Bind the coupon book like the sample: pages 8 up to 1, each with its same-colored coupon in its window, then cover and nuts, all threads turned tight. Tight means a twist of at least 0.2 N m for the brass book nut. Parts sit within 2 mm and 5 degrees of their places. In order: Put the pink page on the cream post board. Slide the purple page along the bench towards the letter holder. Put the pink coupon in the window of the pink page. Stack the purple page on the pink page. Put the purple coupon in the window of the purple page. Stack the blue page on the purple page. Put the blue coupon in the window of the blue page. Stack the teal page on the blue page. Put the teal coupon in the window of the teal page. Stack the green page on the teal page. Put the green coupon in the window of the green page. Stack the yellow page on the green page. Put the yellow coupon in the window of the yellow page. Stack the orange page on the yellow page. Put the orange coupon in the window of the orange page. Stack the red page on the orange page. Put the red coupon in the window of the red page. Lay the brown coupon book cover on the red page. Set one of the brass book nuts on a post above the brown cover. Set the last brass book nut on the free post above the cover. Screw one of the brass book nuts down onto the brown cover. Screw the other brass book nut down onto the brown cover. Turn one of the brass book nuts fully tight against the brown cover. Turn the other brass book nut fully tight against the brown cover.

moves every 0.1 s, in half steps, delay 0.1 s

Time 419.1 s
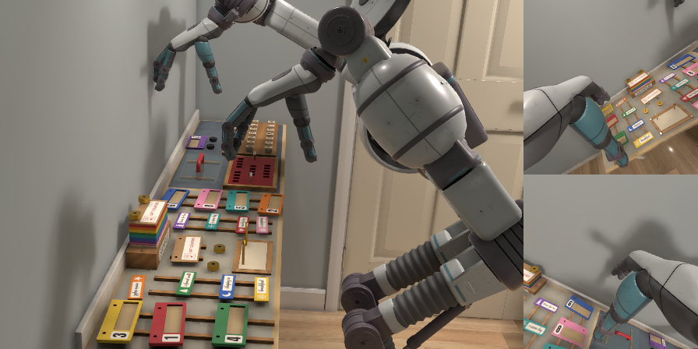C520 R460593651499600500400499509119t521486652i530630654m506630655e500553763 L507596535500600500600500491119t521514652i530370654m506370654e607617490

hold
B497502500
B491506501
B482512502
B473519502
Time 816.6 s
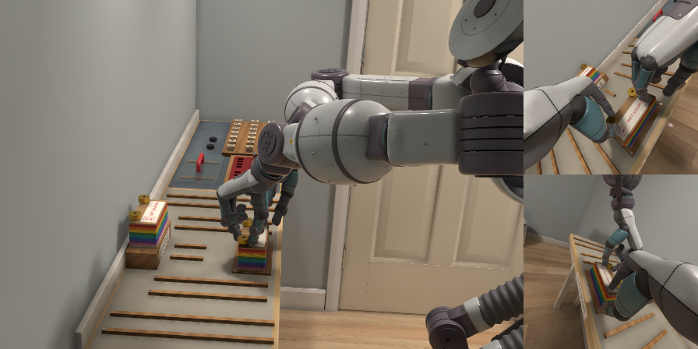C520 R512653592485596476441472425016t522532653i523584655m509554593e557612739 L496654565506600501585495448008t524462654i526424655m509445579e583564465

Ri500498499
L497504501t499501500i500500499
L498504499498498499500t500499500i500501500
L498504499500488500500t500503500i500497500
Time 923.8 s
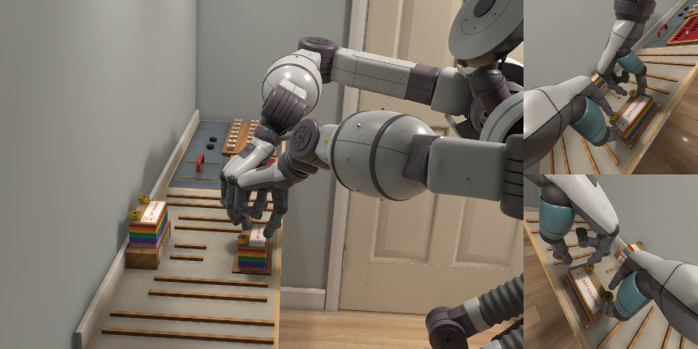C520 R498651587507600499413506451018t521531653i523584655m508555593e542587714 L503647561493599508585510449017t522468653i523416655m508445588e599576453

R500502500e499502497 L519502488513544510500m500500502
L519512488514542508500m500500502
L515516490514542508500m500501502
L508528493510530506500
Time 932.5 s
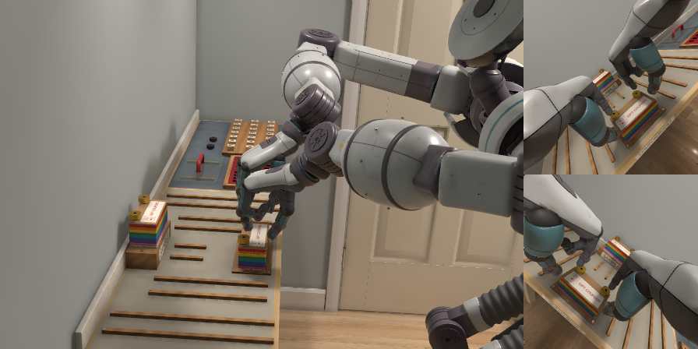C520 R505645590493600496403493477017t521532653i523584655m509554591e543581713 L504647561489599509594514469018t521469653i522415655m509446593e601579452

R520502509490448513500e535526576 L486502508497448489500
R520502509490448513500e537524572 L487502506497448489500
R520506509488448512500e538524566 L487502506498448487500
R520512509487448511500 L487500506500448488500
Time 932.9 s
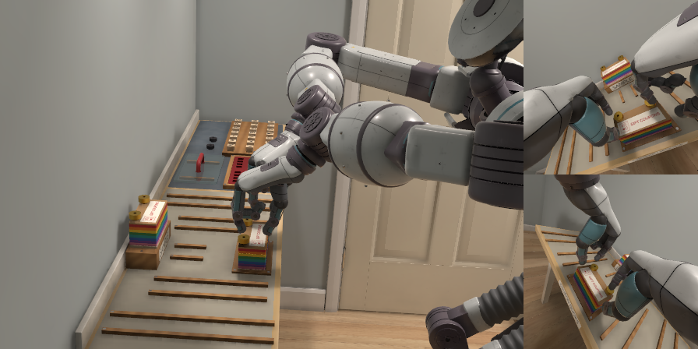C520 R509645591486598487420481443017t521532653i523584655m509554593e549585727 L501647562494600504600506507018t521469653i522415655m509446593e588572460

R514524508489458507500 L487502506500448488500
R506538506493474505500 L486502508500448488500
R501544503495486501500 L484504507502454489500
R499536502 L485506505502464492500e459492539
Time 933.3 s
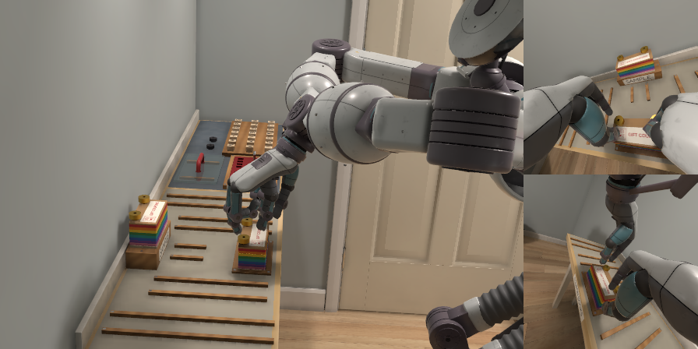C520 R511652592486596477440473425017t521532653i523584655m509554593e556593738 L498647564500600505588497547018t521469653i522415655m509446593e573563473

R500520500 L489512503501476494500
R501510498 L494524503
L495532504
L497532501
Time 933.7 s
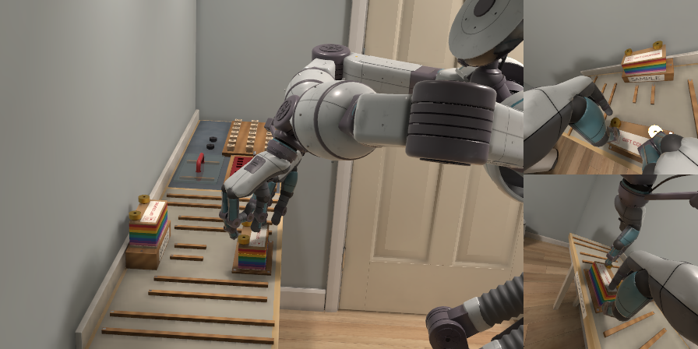C520 R511654593485596476440472425017t521532653i523584655m509554593e556595739 L496650565502600506582495557018t521469653i522415655m509446593e569563477

Ri500499500 L498522499
L498508499500498500500
hold
L500500500500500500500
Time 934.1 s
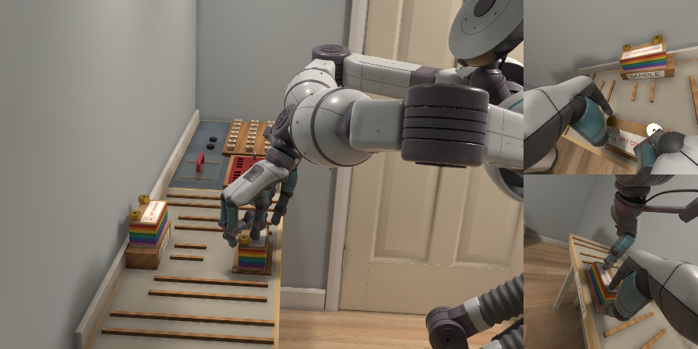C520 R511654592485596475440471425017t521532653i523584655m509554593e556595739 L496654565502600506582494557018t521469653i522415655m509446593e567565477

hold
hold
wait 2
L497502501500516500500t500499500
L497502501500534500500
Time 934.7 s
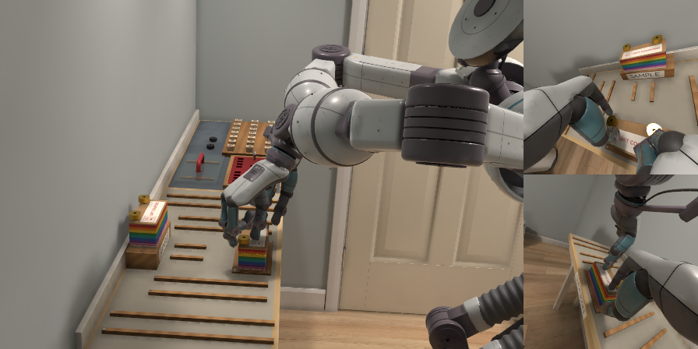C520 R511654592485596475440471425017t521532653i523584655m509554593e556595739 L496654565503600506585495553018t521469653i522415655m509446593e568565477

L498500499500544500500
L499500497500548500500
Ri499500501 L498500499502540501500e531518470
L498502499502526501500
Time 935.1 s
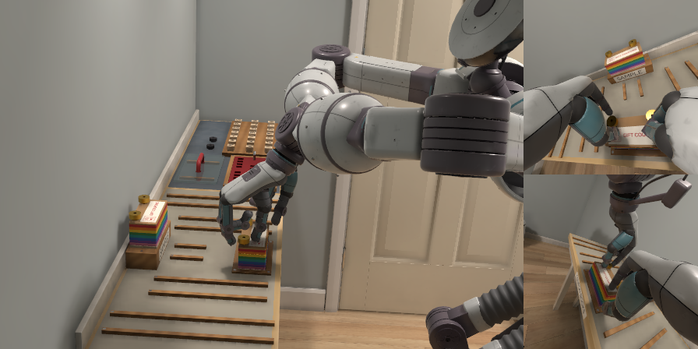C520 R511654592485596475440471425016t521532653i523584655m509554593e556595739 L496654565504600504596495526017t521468653i522415655m509446593e573566472

hold
hold
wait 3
Ri500500499
hold
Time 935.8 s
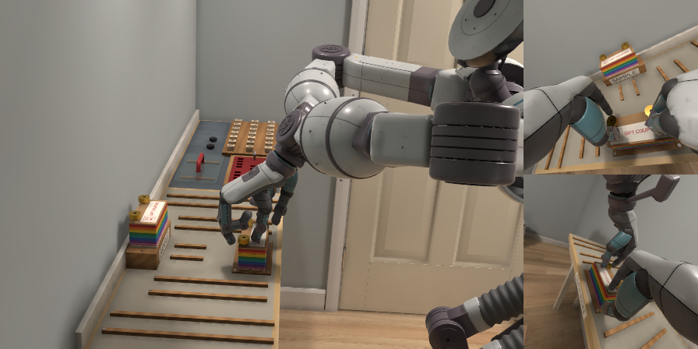C520 R511653592485596475440471425016t521532653i523584655m509554593e556595739 L496654565504600504598495519017t521468653i522415655m509446593e576568469

hold
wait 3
L500502500501502498500t500499500i501503499
Lt500496500i501507500
L498500499498500499500i501506500
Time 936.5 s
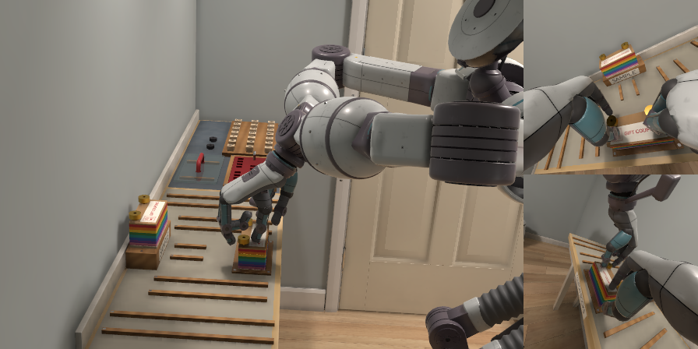C520 R511654592485596475440471425017t521532653i523584654m509554593e556595739 L496654565505600505598495519016t521468653i523416655m509446593e576568469

Lt500496500
Lt500497500i501505500
Lt500501500i501506500
Ri500499501 Lt500491498i501511497m500500498
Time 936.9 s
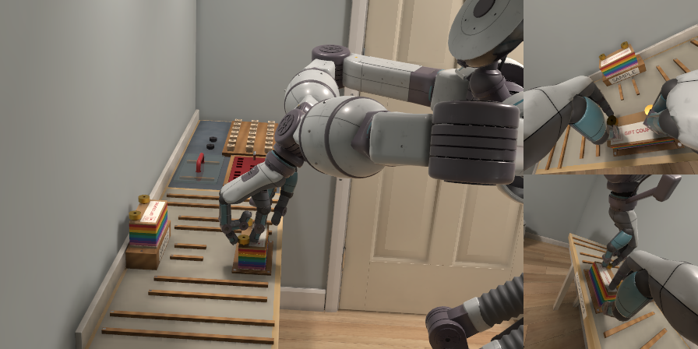C520 R511654592485596475440471425017t521532653i523584654m509554593e556595739 L496654565505600504598494519010t522464653i524421655m509446593e575568469

Lt502479494i503521492m500500496
L502502501500502500500t503469489i505530487
L500502500500508500500i505529488m500500496
L500500500502514501500t504470489i506530487m500500496
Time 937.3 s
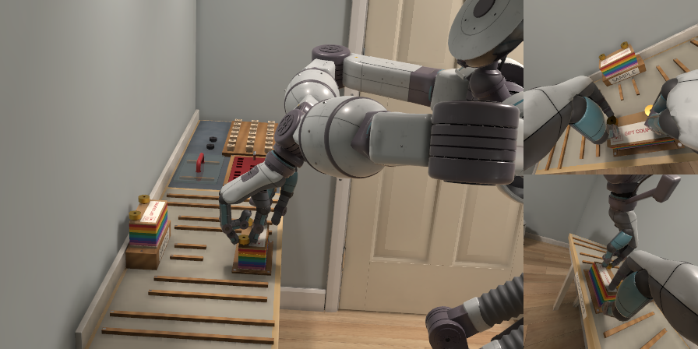C520 R511653592485596475440471425016t521532653i523583655m509554593e556595739 L496654565505600504598495517007t521462653i524424655m509446589e576568469

Lm500500496
Lm500500496
Lm500500496
hold
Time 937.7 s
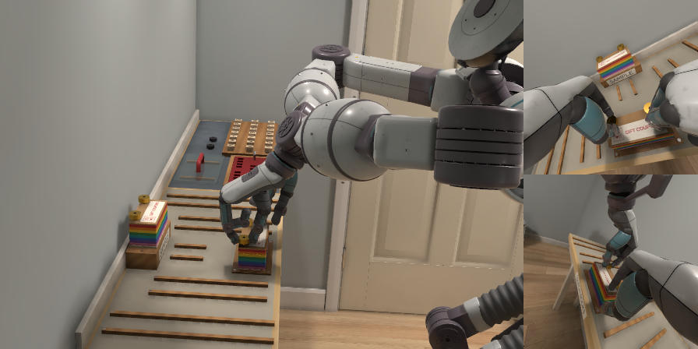C520 R511653592485596475440471425016t521532653i523583655m509554593e556595739 L496654565504600504599495512007t522462653i523424655m509446584e577569468

Ri500500499 L499500502501504498500m500500496
L499500502499514497500
L499500502500524500500
L499500502500518500500t502470489m500499498
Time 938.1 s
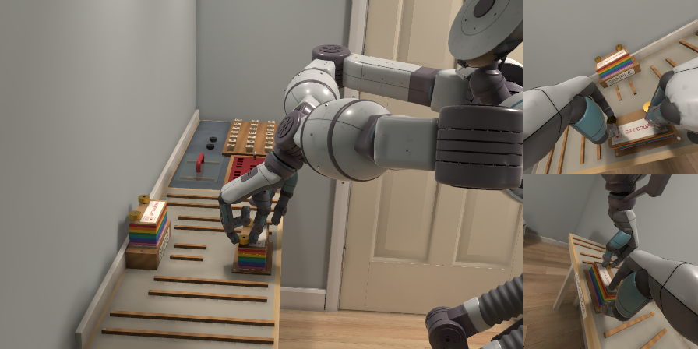C520 R511654592485596475440471425016t521532653i523584655m509554593e556595739 L496654565505600504600494508007t523462653i524424655m509445581e578569467

L500500500500508500500
hold
hold
L499500502501508498500
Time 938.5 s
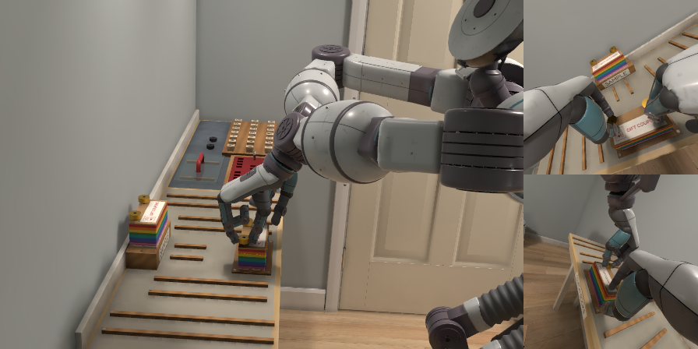C520 R511654592485596475440471425017t521532653i523584654m509554593e556595739 L496654565505600503600495500007t524462653i524424655m509445579e579569466

Ri500500501 L499500502501514498500
L500500500
L500500500502504501500t499470489
hold
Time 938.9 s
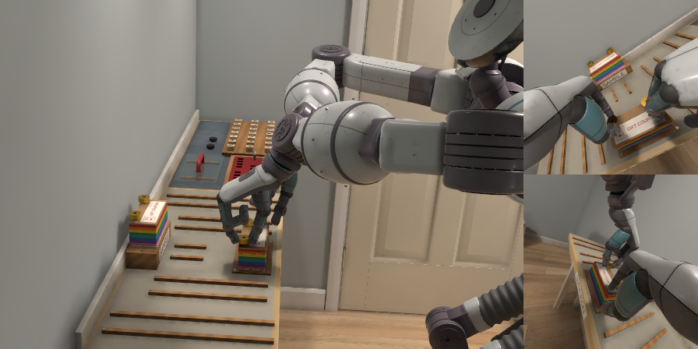C520 R511653592485596475440471425016t521532653i523584655m509554593e556595739 L496654564506600503600494494007t525462653i524424655m509445579e580570466

hold
L499502502500508500500t497470489i506531487e502508497
L499500502500514500500e507508492
L500500500501510498500
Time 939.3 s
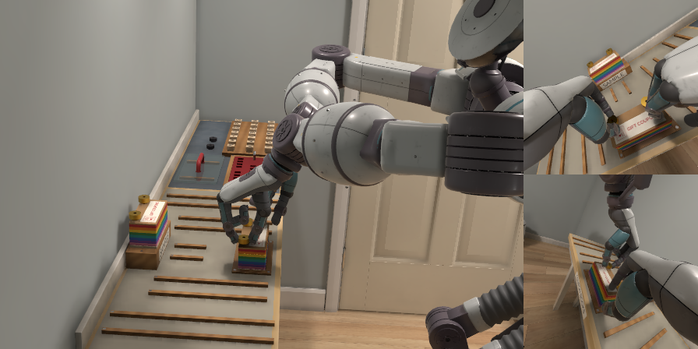C520 R511653592485596475440471425017t521532653i523584655m509554593e556595739 L496654564505600503599495491007t525462653i524424655m509445579e581571465

hold
hold
Ri499500500
hold
Lt495471489
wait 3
R500490500t500497500i499504499e497478494 Lt497485496i503517495
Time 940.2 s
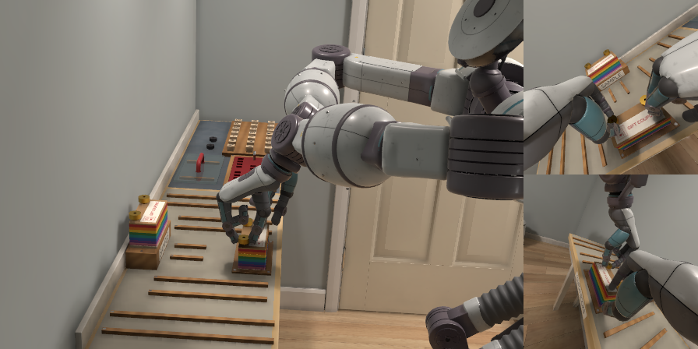C520 R511653592485596475440471425016t521532653i523584655m509554593e556595739 L496654564506600503599495489007t525462653i523424655m509445579e581571464

R501468503t500493500i498509499e500462496 L499502502498504499500t501500500i500501500
R502446517505500496500t500490500i498511499e511448509 Lt500501500i500499500
R500436539507500492500t500489500i499511500e526430522 L500502500
R500438564510500483500t500488500i499510500 Lt499500500i500499500e501500498
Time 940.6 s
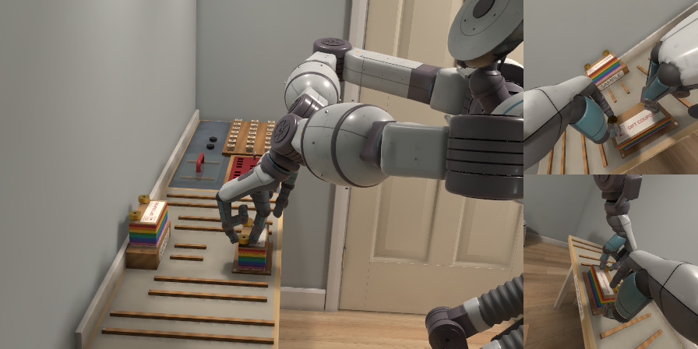C520 R512646595487597478440475425029t521524653i522593654m509554593e559585741 L496654564506600502599494487010t526464653i523422655m509445579e581570465

R499440578515500474500t500491500i500508500 L500498500t499499500i500501500
R500452576517498471500 L501488498t499502499i499497499
R499452566515498474500 L499466497t498507500i499493499m500501505
R500466551511498481500e520476514 L505454487t497511500i499488499
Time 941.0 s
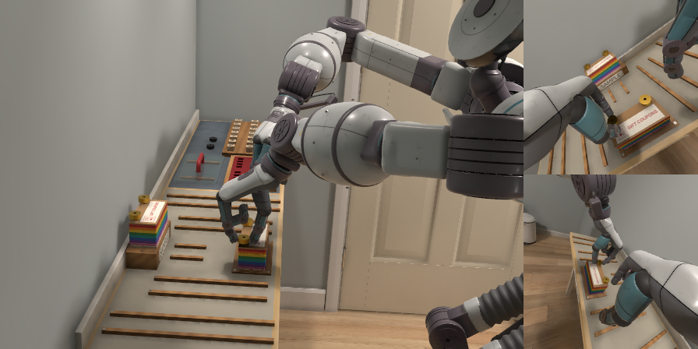C520 R512634611504599487437493423043t521514653i521602654m509554593e566573747 L496652564506600502599494487012t526465653i523420655m509445579e582570464

R503476534506498490500 L512450472t497512500i499488500m500502509
R503488515 L520454447503504502500t498511500i499489500m500501509
R500498504 L527462426508508502500t498511500i499490500m500500508
L531466414511512502500t499510500i500490500
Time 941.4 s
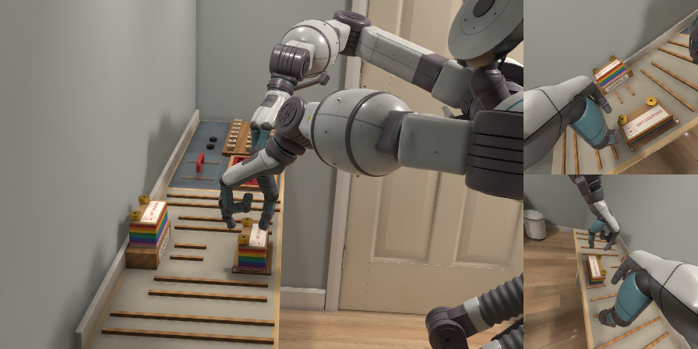C520 R513630618510599491438499422044t521514653i521602654m509554593e569571749 L498642558505600503599495486029t523477653i522407654m509447588e590570459

L531466414512512503500i500493500m500499502
L528470424511510502500
L523474437509510501500m500500501
L515482453
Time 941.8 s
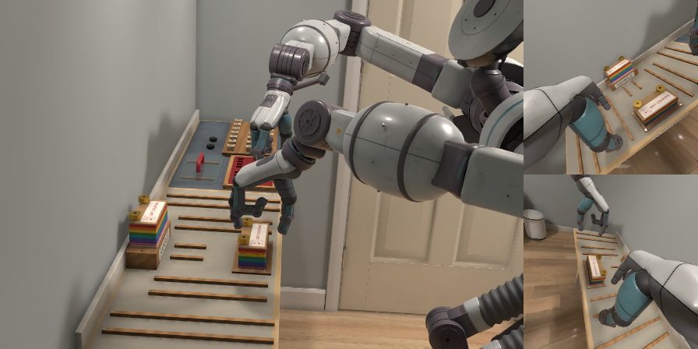C520 R513630618511599491438500422044t521514653i521602654m509554593e569572749 L505634539503599512597500477044t522486653i522398654m509446592e615585446

L511488469503502499500
L504494486
L500498496
hold
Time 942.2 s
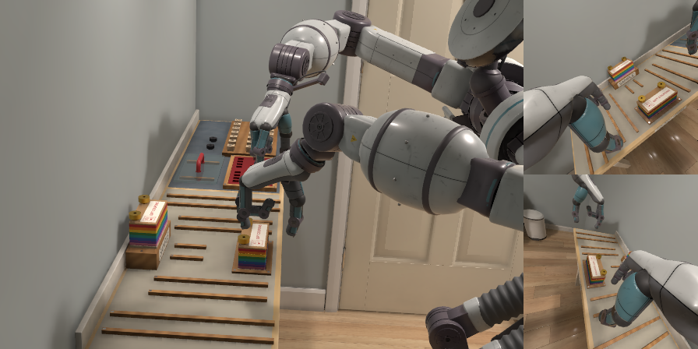C520 R513630618511599491438500422044t521514653i521602654m509554593e569572749 L507632533503599514597500475045t522487653i522398654m509446593e619588445

hold
hold
hold
hold
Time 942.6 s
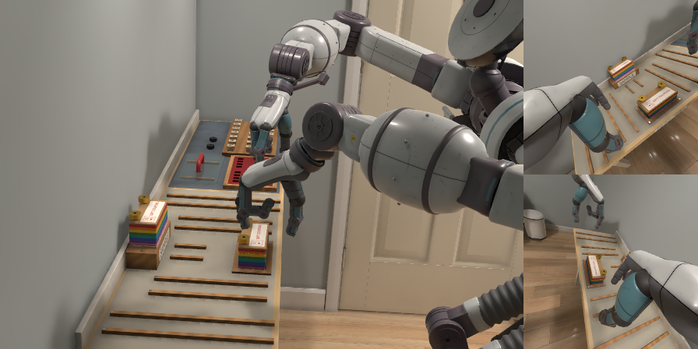C520 R513630618511599491438500422044t521514653i521602654m509554593e569572749 L507632533504599514597500475045t522487653i522398654m509446593e619587445

hold
hold
hold
hold
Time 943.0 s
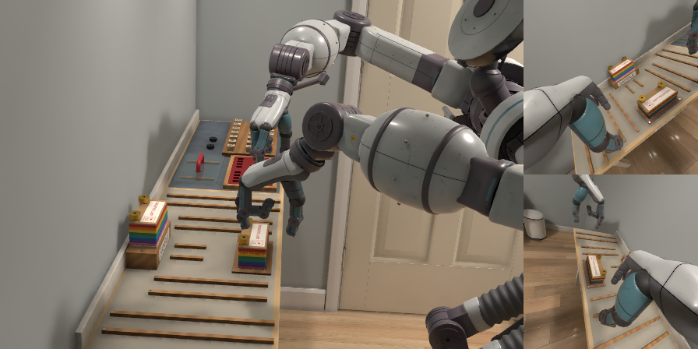C520 R513630618511599491438500422044t521514653i521602654m509554593e569572749 L507632533504599514597500475045t522487653i522398654m509446593e619587445

done
